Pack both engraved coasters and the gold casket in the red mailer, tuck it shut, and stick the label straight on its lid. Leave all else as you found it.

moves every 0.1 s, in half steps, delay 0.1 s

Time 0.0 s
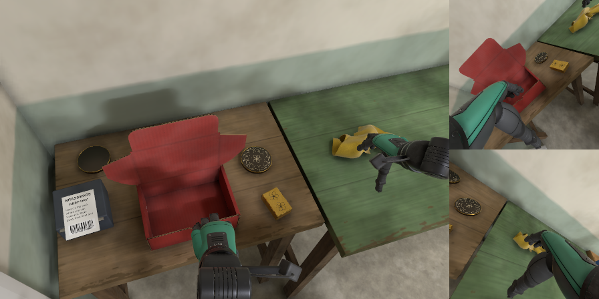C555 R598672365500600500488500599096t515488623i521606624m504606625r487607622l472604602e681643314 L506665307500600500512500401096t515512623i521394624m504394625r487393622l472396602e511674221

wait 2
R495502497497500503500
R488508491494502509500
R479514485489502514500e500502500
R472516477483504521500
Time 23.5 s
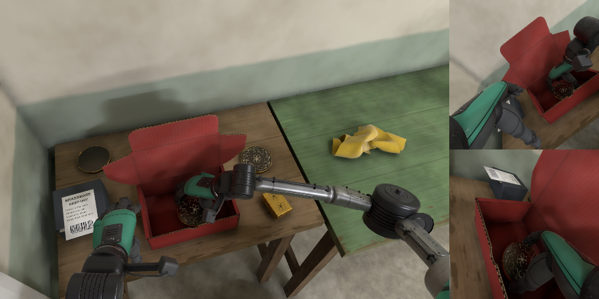C555 R490704349492599488416499554089t515495624i523599625m506599624r490543556l478542551e599666332 L462667317505597522518521404096t515512623i521394624m504394625r487393622l472396602e464667209

R500492498t500498500i500503500m500503500
R500480498t500493499i500504500m500508500r500499504l501498502
R500466500t500494499i500504499m500506500l501498503
R500444500i500503499r500498507l501498506e497474512
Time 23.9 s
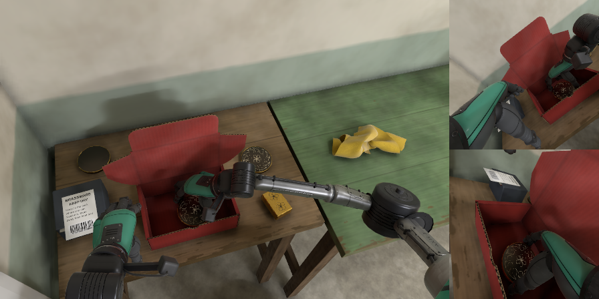C555 R490700349492599488416500554096t515489623i524605625m506606625r490542559l479540553e598665333 L462667317505597522518521404096t515512623i521394624m504394625r487393622l472396602e464667209

R504426501m500500501
R526414502r500500504
R550414505r500500502l500500502
R570418507500502500500r500500502l500500502
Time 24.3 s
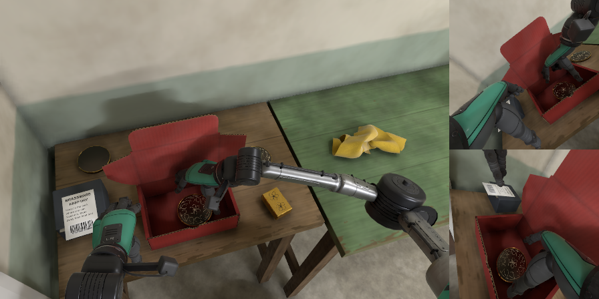C555 R495684349492599488416499554096t515488623i523603625m506606625r490541564l479539558e602658336 L462667317505597522518521404096t515512623i521394624m504394625r487393622l472396602e464667209

R582424510500504500500
R591436514500504500500r500500502
R596448519500504500500
R603470525502506500500
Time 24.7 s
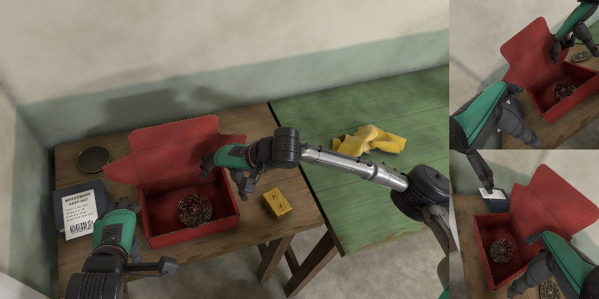C555 R510672351491599489417499556096t515488623i523603625m506606625r490541566l478539559e612654338 L462667317505597522518521404096t515512623i521394624m504394625r487393622l472396602e464667209

R606490530502508500500e606470485
R602512539502510498500
R594530548505510495500
R577548558506508493500
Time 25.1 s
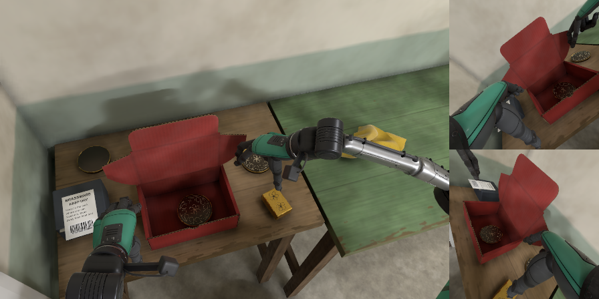C555 R533673360491599493421497561096t515488623i523603625m506606625r490541566l478539559e637648334 L462667317505597522518521404096t515512623i521394624m504394625r487393622l472396602e464667209

R557558568508508492500
R530562578509508488500
R504560585509506486500
R481554584509506488500
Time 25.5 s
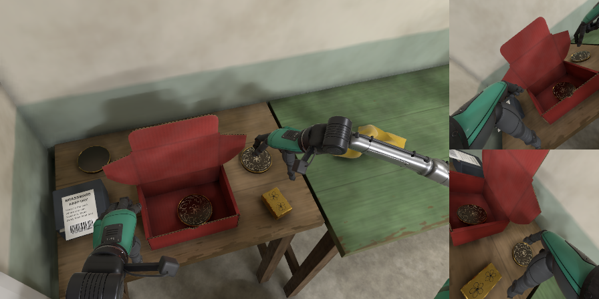C555 R540683374497600498424499565096t515488623i523603625m506606625r490541566l479539559e641648332 L462667317505597522518521404096t515512623i521394624m504394625r487393622l472396602e464667209

R468548579510504490500
R465538566508504492500
R470530551508502493500
R483516529
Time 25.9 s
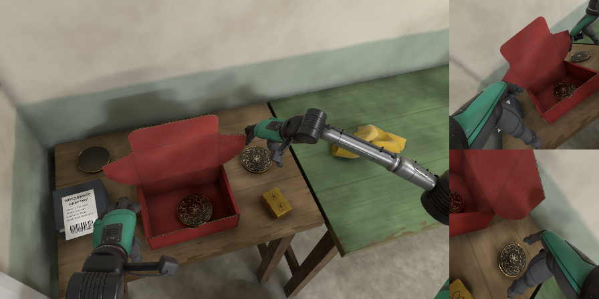C555 R534693390504600504426501567096t515488623i523603625m506606625r490541566l479539559e626655336 L462667317505597522518521404096t515512623i521394624m504394625r487393622l472396602e464667209

R494506509
hold
hold
hold
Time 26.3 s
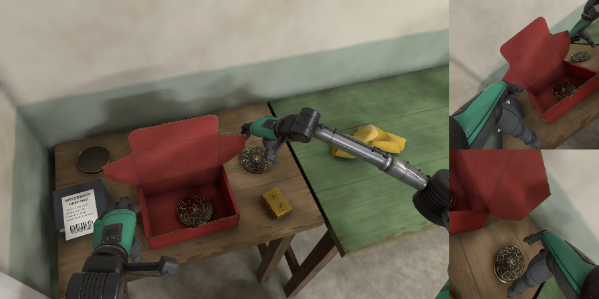C555 R533694391504600505426500567096t515488623i523603625m506606625r490541566l479539559e625655336 L462667317505597522518521404096t515512623i521394624m504394625r487393622l472396602e464667209

hold
R498518500
R498534500
R497542497e498508498
R498538498e498506500
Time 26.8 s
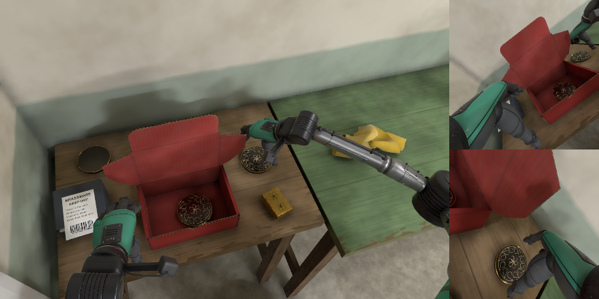C555 R533697391504600505426500567096t515488623i523603625m506606625r490541566l479539559e624657335 L462667317505597522518521404096t515512623i521394624m504394625r487393622l472396602e464667209

R498530498500502498500
R498524498t500502501i500499500m500498500
R498514500500500500500t500508501i500493500m500492500
R500508500t500512501i500492500m500489500
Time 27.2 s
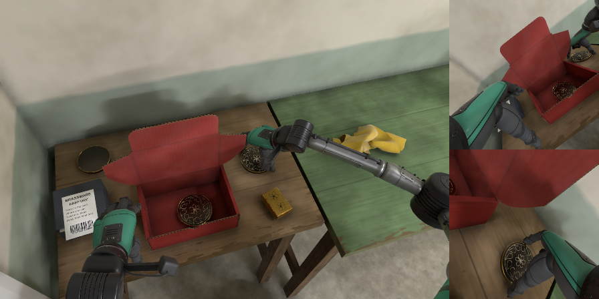C555 R532704391505600505426501568096t515489623i523600626m506605625r490541566l479539559e624658335 L462667317505597522518521404096t515512623i521394624m504394625r487393622l472396602e464667209

R500504500t500506502i500499500m500499500
R500506498t500507503m500500501r500500499l500500499
Ri500500501m500502500r500500497l500500498
R500506500t501506501i500496501m500498500l501500497
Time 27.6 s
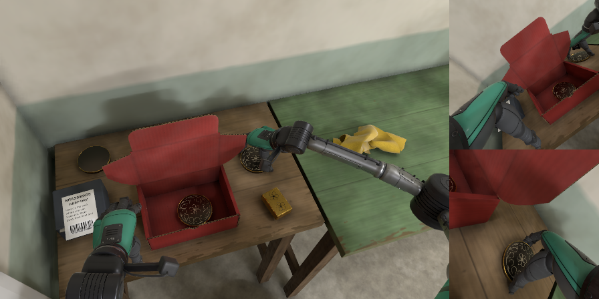C555 R532705391505600505426500567090t515495625i523599626m506599626r490541566l478539559e624658335 L462667317505597522518521404096t515512623i521394624m504394625r487393622l472396602e464667209

Rt501506501i500494501m500497500r500500497
Rt501507501m500496500r500500497l501501498
R502504500t500509502i500494501m500495501l500501498
R502496500t500511502i500493501r500501498
R502486500t500512501i499492501m500494500r500501498l500501498
